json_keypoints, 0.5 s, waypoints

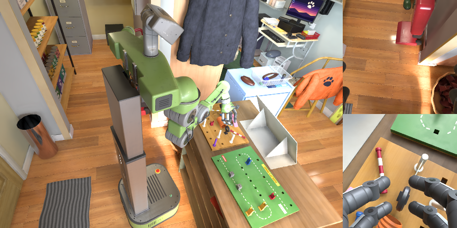R 561 -112 131, 16 -48 -86, -96 -29 -1, 21, tips 18 -19 146, 18 19 146, -18 18 146, -18 -18 147. L 139 679 314, 8 49 -87, 99 -17 0, 126, tips 18 74 147, 18 -74 147, -18 -74 147, -18 74 147. Base. Camera -280 -704 1093, 38 61 -70, 88 -47 6
{"right": {"points": [542.3, -54.1, 234.1, 581.0, -106.1, 131.0, 541.4, -118.4, 130.6], "thumb": [18.4, -18.8, 146.2], "index": [18.4, 18.7, 146.4], "middle": [-18.4, 18.4, 146.3], "ring": [-18.4, -18.3, 146.7]}, "left": {"points": [128.7, 620.4, 417.8, 210.6, 666.5, 313.5, 66.7, 691.6, 313.8], "thumb": [18.4, 74.0, 146.6], "index": [18.4, -74.1, 146.5], "middle": [-18.4, -74.1, 146.5], "ring": [-18.4, 74.1, 146.5]}, "base": [0.0, 0.0, 0.000]}

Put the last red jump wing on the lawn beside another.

{"right": {"points": [494.0, -10.6, 232.1, 557.4, -36.8, 131.5, 530.3, -68.1, 131.1], "thumb": [18.4, -19.1, 146.3], "index": [18.4, 18.8, 146.5], "middle": [-18.4, 18.2, 146.3], "ring": [-18.4, -18.1, 146.7]}, "left": {"points": [128.2, 620.3, 417.9, 210.3, 666.4, 313.6, 66.4, 691.5, 313.8]}}
